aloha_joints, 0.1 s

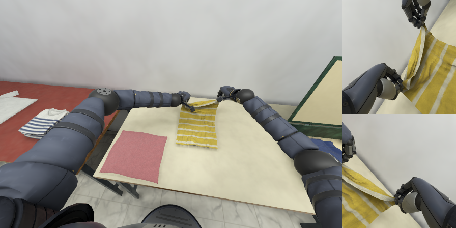R joints 61 32 -56 72 37 -42 22, 768 -198 162, 40 1 -92, 88 28 38, 0, tips 17 46 121, 21 57 126, 4 53 124, -13 50 122, -28 52 110. L joints 85 15 -111 67 29 -33 71, 746 24 108, 40 1 -92, -84 41 -36, 0, tips 16 -45 121, 20 -58 124, 4 -59 125, -13 -55 122, -27 -57 109. Torso joints 700. Base. Head 10 45. Camera 131 14 614, 70 12 -71, 17 -99 0
[1.488, 0.262, -1.930, 1.167, 0.498, -0.579, 1.233, 0.00, 0.016, -0.045, 0.121, 0.020, -0.058, 0.124, 0.004, -0.059, 0.125, -0.013, -0.055, 0.122, -0.027, -0.057, 0.109, 1.065, 0.557, -0.975, 1.254, 0.641, -0.732, 0.376, 0.00, 0.017, 0.046, 0.121, 0.021, 0.057, 0.126, 0.004, 0.053, 0.124, -0.013, 0.050, 0.122, -0.028, 0.052, 0.110, 0.700, 0.000, 0.000, 0.000, 0.173, 0.786]

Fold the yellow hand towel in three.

[1.487, 0.239, -1.961, 1.114, 0.542, -0.537, 1.211, 0.00, 0.017, -0.055, 0.117, 0.020, -0.050, 0.121, 0.004, -0.056, 0.123, -0.013, -0.056, 0.122, -0.027, -0.057, 0.109, 1.051, 0.548, -0.976, 1.243, 0.634, -0.733, 0.388, 0.00, 0.018, 0.062, 0.114, 0.020, 0.041, 0.120, 0.004, 0.049, 0.122, -0.013, 0.050, 0.122, -0.028, 0.052, 0.110, 0.700, 0.000, 0.000, 0.000, 0.173, 0.787]
